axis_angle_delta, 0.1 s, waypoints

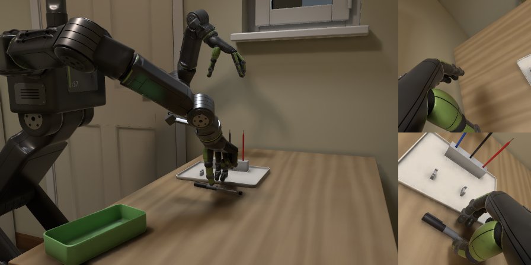R 557 -94 33, -1 0 -100, 27 96 0, 28, tips 15 25 124, 24 68 125, 6 68 125, -10 40 66, -21 39 60. L 511 263 312, 0 0 -100, -100 0 0, 96, tips 15 12 123, 21 -106 124, 4 -106 125, -13 -107 122, -28 -104 102. Base. Camera 763 -985 317, -27 95 -17, 96 27 -2

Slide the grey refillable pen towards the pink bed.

right position: -0.1 0.0 -0.5; gripper: 2.8; index: 0.1 -0.1 0.0; middle: 0.0 0.0 0.0; ring: 0.0 0.0 0.0; little: 0.0 0.0 0.0
left position: -0.1 0.0 0.1; rotation: 0.38 -0.93 0.05 0.1
base: 0.1 0.0 0.1
